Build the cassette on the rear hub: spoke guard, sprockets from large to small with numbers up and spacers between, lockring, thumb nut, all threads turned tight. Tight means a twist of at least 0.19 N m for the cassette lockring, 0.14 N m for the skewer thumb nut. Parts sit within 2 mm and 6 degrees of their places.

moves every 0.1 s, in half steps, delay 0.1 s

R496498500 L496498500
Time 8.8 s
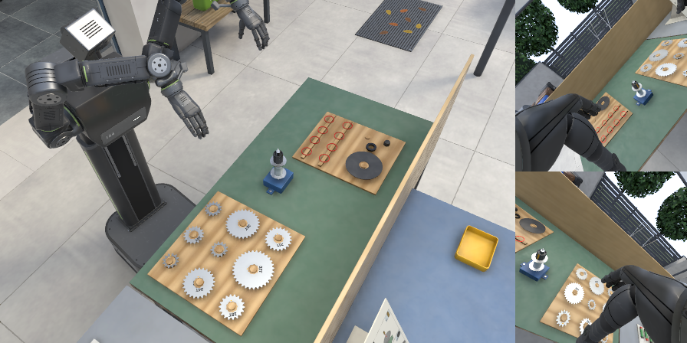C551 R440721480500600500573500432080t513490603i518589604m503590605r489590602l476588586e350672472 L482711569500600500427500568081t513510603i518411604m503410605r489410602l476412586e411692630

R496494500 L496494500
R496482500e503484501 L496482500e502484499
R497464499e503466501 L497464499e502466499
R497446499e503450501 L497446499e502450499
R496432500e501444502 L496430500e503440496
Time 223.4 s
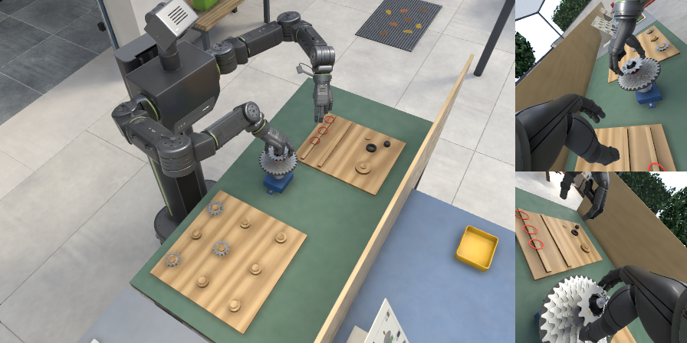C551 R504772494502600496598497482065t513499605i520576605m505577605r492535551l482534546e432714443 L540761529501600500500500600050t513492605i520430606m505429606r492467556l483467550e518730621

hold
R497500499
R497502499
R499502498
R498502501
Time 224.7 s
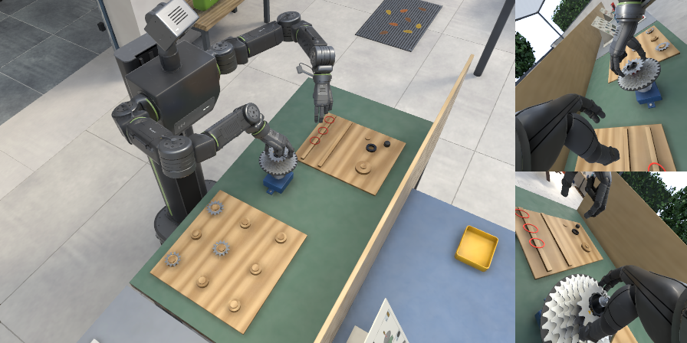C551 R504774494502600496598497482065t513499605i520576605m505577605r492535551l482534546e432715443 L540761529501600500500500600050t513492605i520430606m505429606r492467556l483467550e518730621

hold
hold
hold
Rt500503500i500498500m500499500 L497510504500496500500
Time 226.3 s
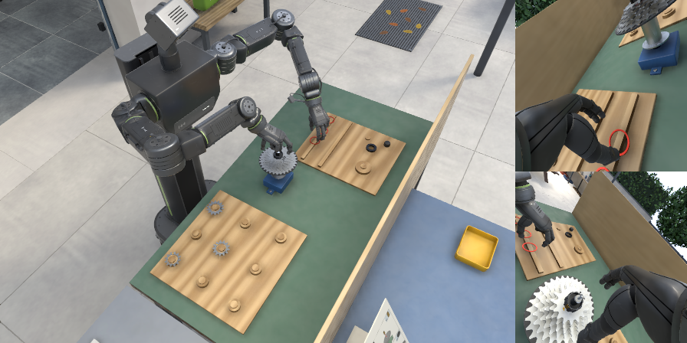C551 R500761485502600497598497480076t513496605i520584605m505584606r492534555l482533549e422709437 L542800541501600498458503590050t513492605i520430606m505429606r492467556l483467550e510735631

R443500376504508503500
R442502375504508503500e393514453
R443502376504508503500
R447500383i500499500
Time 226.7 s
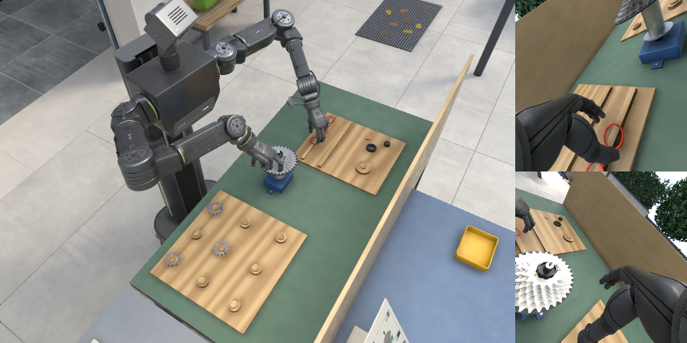C551 R491762465501600499597498476076t513496605i520584605m505584606r492534556l482533549e405712429 L541802542502600497455503589050t513492605i520430606m505429606r492467556l483467550e509735631

R452500394503506501500
R461502414501506502500
R471502436
R480500463
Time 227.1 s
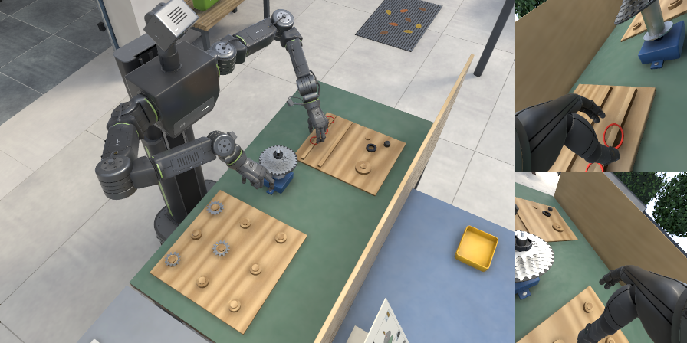C551 R485762450501600500596499473075t513496605i520583605m505584606r492534556l482533549e393715425 L541802542502600498455503589050t513492605i520430606m505429606r492467556l483467550e509735631

R488500482500502500500
hold
hold
hold
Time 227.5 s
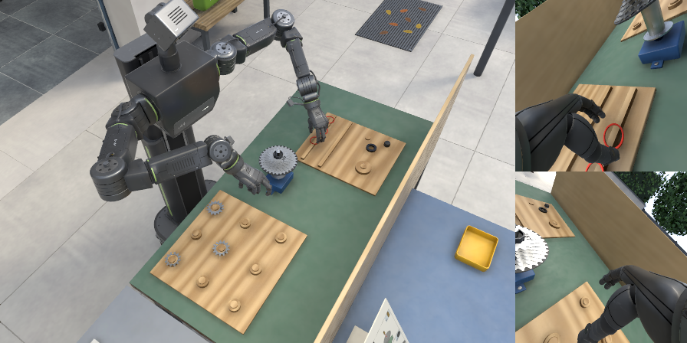C551 R484762448501600500596499472075t513496605i520583605m505584606r492534556l482533549e391716425 L541802542502600498455503589050t513492605i520430606m505429606r492467556l483467550e509735631

hold
hold
R498498501
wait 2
L497510499
L497522499501498502500
L497532499
L497532499
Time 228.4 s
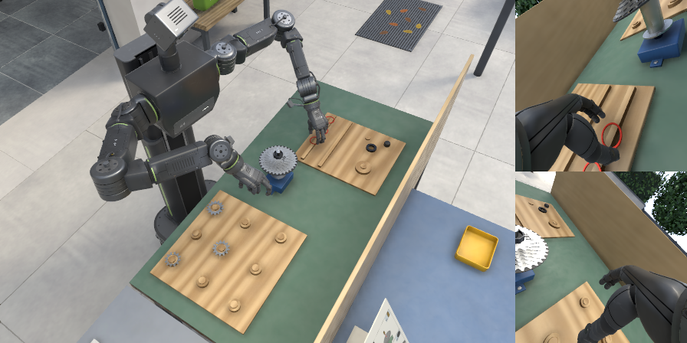C551 R484762448501600500596499472075t513496605i520583605m505584606r492534556l482533549e391715425 L541805541501600498455502589050t513492605i520430606m505429606r492467556l483467550e510736630

L496524500
hold
hold
L498500501
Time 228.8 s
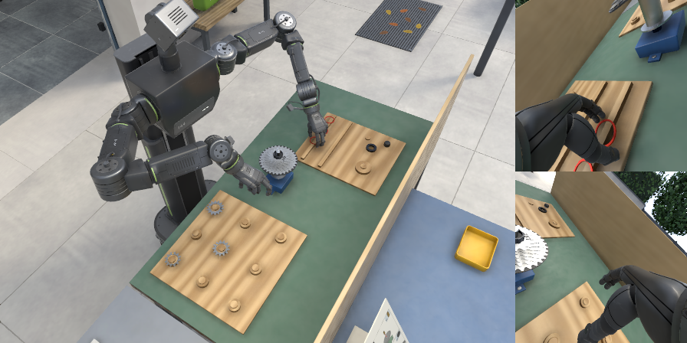C551 R484762448501600500596499472075t513496605i520583605m505584606r492534556l482533549e391715425 L541808541501600498455502589050t513492605i520430606m505429606r492467556l483467550e511736630

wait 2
Li500501500m500503500
Lt500497500i500503500m500505500
Lt500497499m500505499
Li500504499m500505499
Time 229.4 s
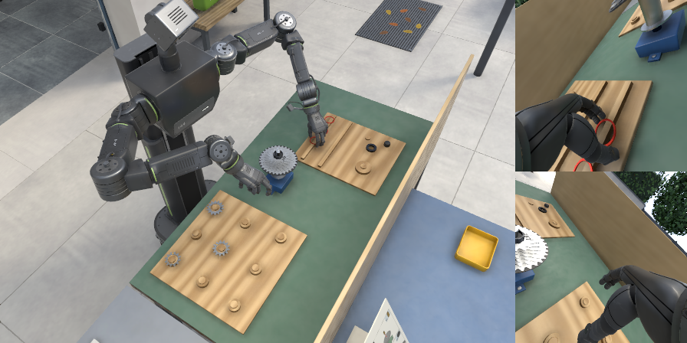C551 R484762448501600500596499472075t513496605i520583605m505584606r492534556l482533549e391715425 L541808541501600498454502589044t513490605i520432606m505434605r492467556l483467550e511736630

Lt500497500i500505500m500503500
Lt500499500i500501500m500500501
Lt500495500i500502500m500502500r500500499l500500499
Lt500495499i500502499r500500498l500500498
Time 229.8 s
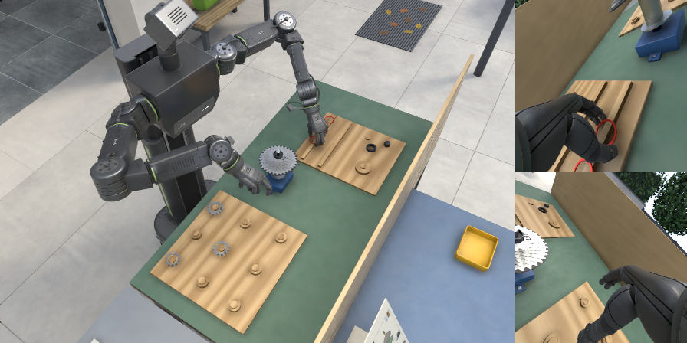C551 R484762448501600500596499472075t513496605i520583605m505584606r492534556l482533549e391715425 L541808541501600498454502589039t513487605i520435606m505436606r492467555l483467549e511736630

Lm500503499r500500497
Lt500496500i500502500l500500498
Lr500499498
hold
